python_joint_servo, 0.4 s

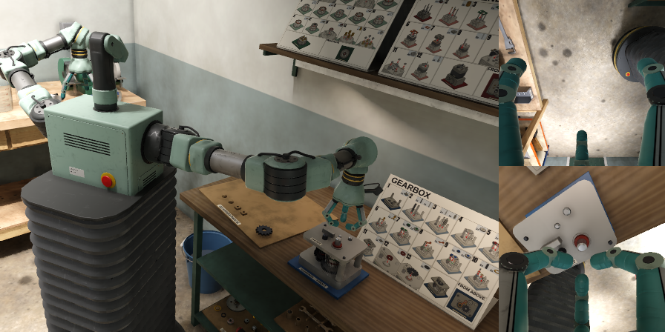R joints 71 117 -74 92 -116 108 -61, 151 -697 196, 0 0 -100, -100 -3 0, 24, tips 0 -21 132, 17 10 132, -17 10 132. L joints 120 64 -100 87 -129 137 -118, 460 449 321, 0 0 -100, 0 -100 0, 142, tips 0 82 147, 71 -41 147, -71 -41 147. Torso joints 356. Base. Camera -868 -699 842, 86 25 -44, 32 -94 9
right.servo_j([1.245, 2.047, -1.292, 1.601, -2.029, 1.888, -1.062])
right.gripper.move(0.024)
right.move_thumb(0.000, -0.021, 0.132)
right.move_index(0.017, 0.010, 0.132)
right.move_middle(-0.017, 0.010, 0.132)
left.servo_j([2.089, 1.114, -1.743, 1.524, -2.258, 2.392, -2.052])
left.gripper.move(0.142)
left.move_thumb(0.000, 0.082, 0.147)
left.move_index(0.071, -0.041, 0.147)
left.move_middle(-0.071, -0.041, 0.147)
torso.move(0.356)
base.move(0.000, 0.000, 0.000)

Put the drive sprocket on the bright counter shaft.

right.gripper.move(0.079)
right.move_thumb(0.000, -0.054, 0.147)
right.move_index(0.049, 0.028, 0.148)
right.move_middle(-0.049, 0.028, 0.148)
